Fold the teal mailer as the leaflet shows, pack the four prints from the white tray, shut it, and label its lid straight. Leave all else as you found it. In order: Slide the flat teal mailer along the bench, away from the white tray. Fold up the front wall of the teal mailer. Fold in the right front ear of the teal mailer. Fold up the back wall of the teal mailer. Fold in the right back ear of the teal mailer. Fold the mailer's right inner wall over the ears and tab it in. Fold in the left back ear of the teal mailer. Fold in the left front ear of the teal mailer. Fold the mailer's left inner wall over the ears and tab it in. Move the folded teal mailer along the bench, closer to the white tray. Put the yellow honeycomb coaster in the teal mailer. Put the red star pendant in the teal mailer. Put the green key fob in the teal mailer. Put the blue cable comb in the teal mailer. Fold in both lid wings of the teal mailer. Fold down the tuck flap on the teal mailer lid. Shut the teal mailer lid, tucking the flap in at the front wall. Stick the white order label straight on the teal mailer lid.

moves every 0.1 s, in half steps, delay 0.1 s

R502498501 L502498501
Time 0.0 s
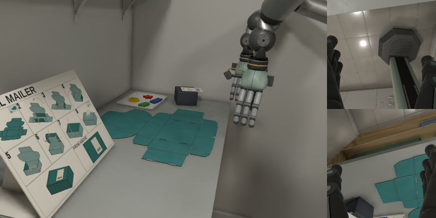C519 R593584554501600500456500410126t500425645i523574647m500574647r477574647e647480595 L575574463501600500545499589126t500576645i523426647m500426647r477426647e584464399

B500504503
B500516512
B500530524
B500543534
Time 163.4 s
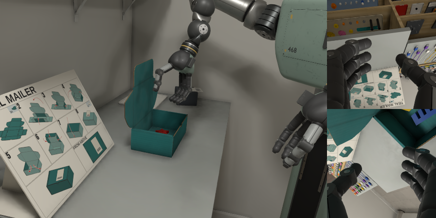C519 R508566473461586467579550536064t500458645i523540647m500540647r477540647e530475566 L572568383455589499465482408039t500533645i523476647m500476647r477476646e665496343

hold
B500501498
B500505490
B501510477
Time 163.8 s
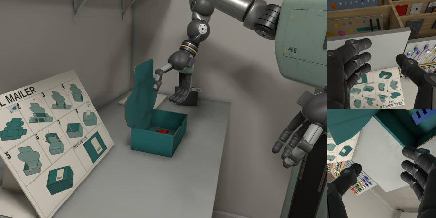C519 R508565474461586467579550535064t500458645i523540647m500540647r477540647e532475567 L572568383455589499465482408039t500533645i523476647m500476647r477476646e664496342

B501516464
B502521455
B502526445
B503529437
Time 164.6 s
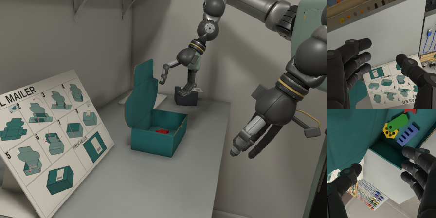C519 R515565499452586482586550507064t500458645i523540647m500540647r477540647e571475580 L545568392457589514437482425039t500533645i523476647m500476647r477476646e615496323

B504533428
B503530433
B503527439
B503524446
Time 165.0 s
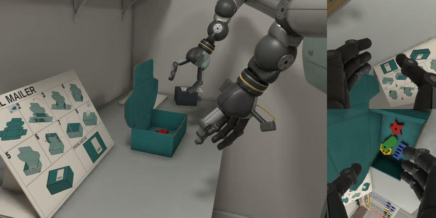C519 R524565513449586493586550488064t500458645i523540647m500540647r477540647e595475580 L530568402461589523422482440039t500533645i523476647m500476647r477476646e585496320

B502520456
B501514468
B500509480
B500504492
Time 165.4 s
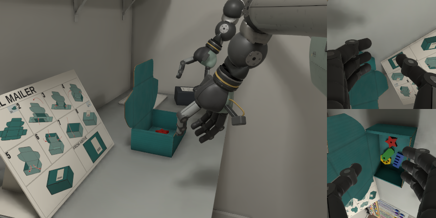C519 R530565520449586499584550478064t500458645i523540647m500540647r477540647e607475579 L523568409465589528415482450039t500533645i523476647m500476647r477476646e569496321

hold
hold
hold
hold
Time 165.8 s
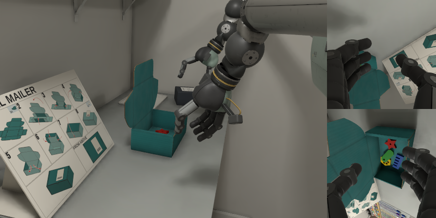C519 R531565521449586499584550477064t500458645i523540647m500540647r477540647e607475579 L523568410465589528415481451039t500533645i523476647m500476647r477476646e569496320

hold
R475488516497500489500t500502500i500498500m500498500r500498500 L472488534495514495500t500499500
R448478532492502475500t500505500i500495500m500495500r500495500 L442478569490528489500t500495500
R435476541491502471500t500508500i500491500m500491500r500491500 L428476584489532489500
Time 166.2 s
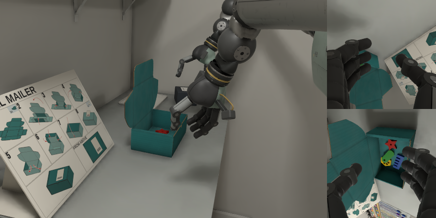C519 R526563524457590497588542476062t500460645i523539647m500539647r477539647e605474577 L517566417471592528410483461038t500532645i523476647m500476647r477476646e560491328

R435476541491502471500t500511500i500489500m500489500r500489500 L426474584489532489500t500495500e417454602
R441474536491502471500t500512500i500488500m500488500r500488500 L431472581489532489500t500499500i500501500m500501500r500501500e428452607
R446472533491502471500t500503500i500499500m500499500r500498500 L436472578489532489500t500495499i500503499m500503499r500503500
R445472535493502471500t500501500i500499500m500499500r500499500 L436472576489532489500t500500501i500499500m500500499r500499500
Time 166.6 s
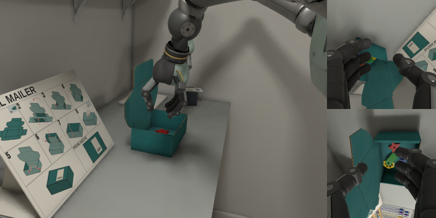C519 R511558532479597491594518472040t500470645i523528647m500528647r477527647e595472568 L501560436487596525401490486034t500528645i523477647m500476647r477477646e543481352

R443474535493502473500t500502500i500498500m500498500r500498500 L434474576490532489500t500499500i500499500m500499500
R444484533492502475500t500502500i500499500m500499500r500499500e415498399 L432476575490530489500
R449494528494504478500t500506498i500497499m500497499r500497499e415508384 L435480572489528489500r500499500e478470660
R464498517497502489500t500502500i500498500m500498500r500498500 L443480566490526491500e490476661
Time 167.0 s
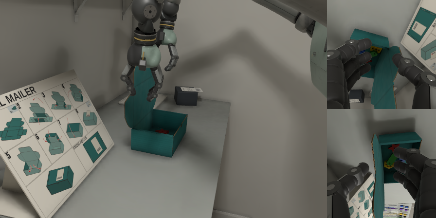C519 R499555539499599486596497471038t500471645i523527647m500527646r477527647e578471548 L487556452502598518400500510033t500527645i523476646m500476646r477475646e535475383

R486512505t500502500i500499500m500499500 L455480554493522494500
R502522501501502502500t500505500i500497500m500498500r500497500 L465484545493518494500
R505526497t500501500i500499500r500499500 L472496542494516498500
R505534495501502504500t500503500i500498500m500498500r500498500 L481524540498512506500
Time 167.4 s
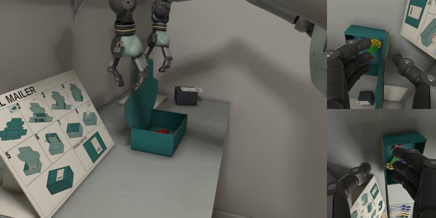C519 R497560540499599486595497470033t500475645i523525646m500525646r477524647e575474546 L478553463509599513403506525033t500527645i523476646m500476646r477475646e536476414

R504540493503500505500t500499500i500499500m500499500r500501500 L493550525500508508500
R503536490 L504560509502502507500
R501532488501500502500r500501500 L506554502503498505500
R503532490 L508552500
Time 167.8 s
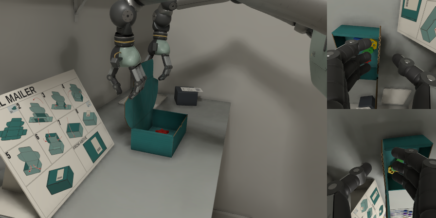C519 R497568538497599487595499470032t500474645i523524646m500524646r477525647e576478550 L476565467505599513404501527033t500527645i523476646m500476646r477475646e534482413

R503526497 L507540504501500502500
Ri500501500
R502500499 L504502499
hold
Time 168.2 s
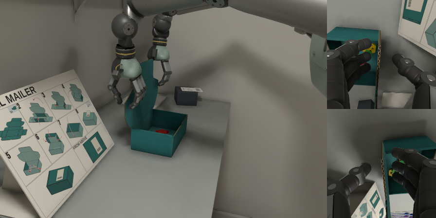C519 R497572538496599487595500470033t500474645i523524646m500524646r477525647e575480550 L477571469504599513404500528033t500527645i523476646m500476646r477475646e533485412

hold
L503498497
hold
hold
R504500499
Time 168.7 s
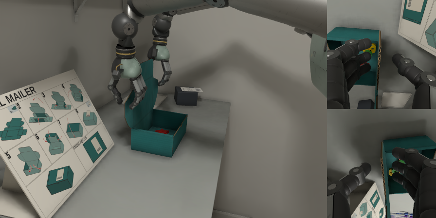C519 R497572538496599487595500470033t500474645i523525646m500524646r477525647e575480550 L477571468504599513404500528033t500527645i523476646m500476646r477475646e533485412

hold
R504498499
hold
Rt500501500i500499500m500499500r500498500 Lt500499500i500501500m500501500
Rt500504500i500496500m500496500r500495500 Lt500495500i500505500m500505500r500504500
hold
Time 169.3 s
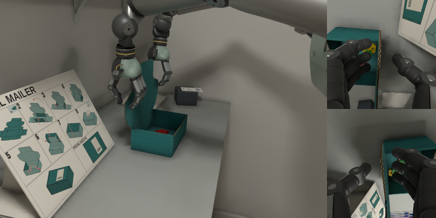C519 R497572538496599487595500470031t500475645i523524646m500523646r477523647e575480551 L477571468504599513404500528031t500526645i523477646m500477646r477476646e533485412

Rt500504500i500496500m500496500r500495500 Li500505500m500505500r500504500
Rt500504500i500496500m500496500r500495500 Lt500495500i500505500m500505500r500504500
Rt500504500i500496500m500496500r500495500 Lt500495500i500505500m500505500r500504500
Rt500504500i500496500m500496500r500495500 Li500505500m500505500r500504500
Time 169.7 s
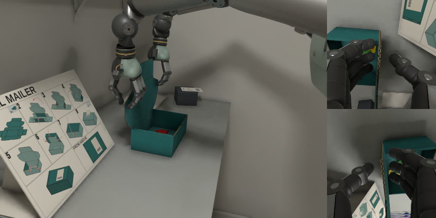C519 R497572538496599487595500470022t500479645i523519646m500519646r477517647e575480551 L477571468504599513404500528020t500520645i523483647m500483647r477481646e533485412

Rt500504500i500496500m500496500r500495500 Lt500495500i500505500m500505500r500504500
Rt500504500i500496500m500496500r500495500 Lt500496500i500505500m500505500r500504500
Rt500504500i500496500m500496500r500495500 Lt500496500i500505500m500505500r500504500
Rt500504500i500496500m500496500r500495500 Lt500496500i500505500m500505500r500504500
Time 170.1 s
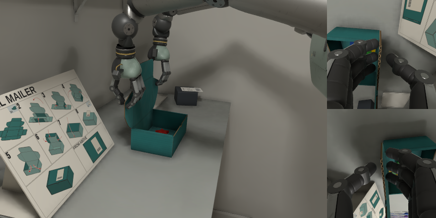C519 R497572538496599487595500470013t500484645i523515646m500514646r477512647e575480551 L477571468504599513404500528010t500516645i523488647m500488647r477485646e533485412

Rt500504500i500496500m500496500r500495500 Lt500496500i500505500m500505500r500504500
Rt500504500i500495500m500496500r500494499 Lt500496500i500505500m500505500r500504500
Rt500504500i500495500m500496500 Lt500496500i500505500m500505500r500504500
Rt500504500i500495500m500496500r500496500 Lt500496500r500504500
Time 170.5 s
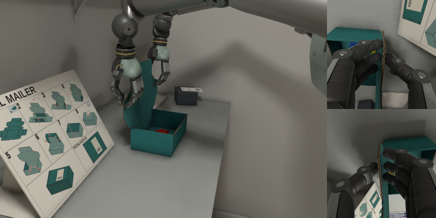C519 R497572538496599487595500470005t500488645i523510647m500510646r477507647e575480551 L477571468504599513404500527001t500512645i523493647m500493647r477490646e533485412

Rt500499500i500495500m500496500r500499500 Lt500501500i500501499m500501499r500504500
Ri500496500m500495500 Li500500499r500504500
Rt500504498i500499499m500499499r500497498 Lt500499499i500502499m500502499r500502500
Rt500510496i500498498m500498498r500495498 Lt500493498i500504499m500504499r500501499
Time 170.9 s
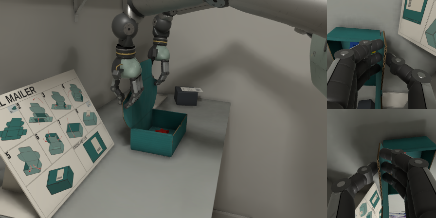C519 R497572538496599487595500470001t500487645i523506647m500506647r477506647e575480551 L477571468504599513404500527002t500513645i523494647m500494647r477493647e533485412

Rt500514494i500496497m500496497r500493497 Lt500488495i500506498m500506498r500502498
Ri500495498 Lt500485494i500508497m500507497r500505497
Rt500511495 Lt500487494
Lm500508497
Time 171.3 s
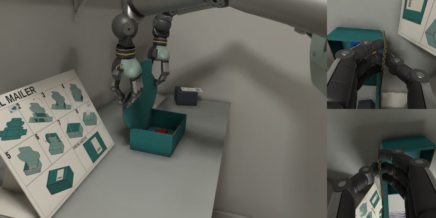C519 R497572538496599487595500470000t500490644i523506646m500506646r477506647e575480551 L477571468504599513404500527000t500510645i523495647m500494647r477493646e533485412

Ri500494497
hold
R504498499500504500500 L505498497500498500500
R510498494498520499500 L511498497500480500500
R517498490498540499500 L520498495500460500500
R522498489498550499500 L526498497502450499500
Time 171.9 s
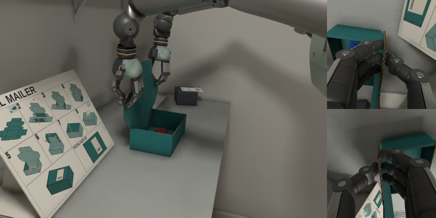C519 R499572537494599487590499456000t500490644i523505645m500506645r477507647e577480554 L478571468502599513401501512000t500510645i523496646m500494647r477493646e533485408

R522498487498552499500 L528500497502448499500
R521498485498552499500i500497498r500491496 L525500500502448499500
R519500482496550501500 L524500502504450499500
R517500482495550503500 L524500504506448500500
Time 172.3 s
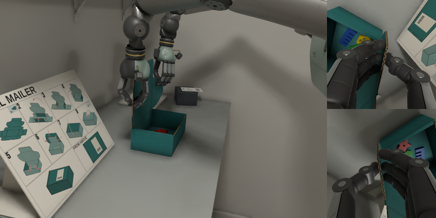C519 R503572535489599488565498424000t500490644i523505645m500506645r477507647e582483561 L483571468498599515404502473000t500510645i523497646m500495647r477492646e531487399

R515500481495552503500 L525500507506448500500
R516500479495552503500 L525502509506448500500
R514502479495552505500 L523502508508448502500e498508485
R512502478493550504500 L522502510508448502500e501496488
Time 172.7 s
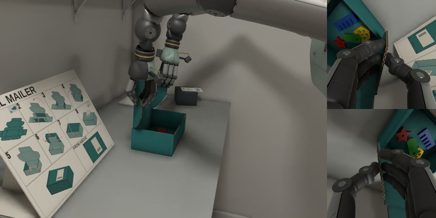C519 R506573531482598490532496405000t500490644i523505645m500506645r477507647e586486567 L488571469491598517421504438000t500510645i523497646m500495647r477491646e530489393

R512502478492552506500 L524504512510448503500i500504498m500507497r500508497e500500492
R511504480492550508500 L521504514512450503500
R510502480492550508500 L519504513512450503500
R508502479492550508500 L517504513514450504500
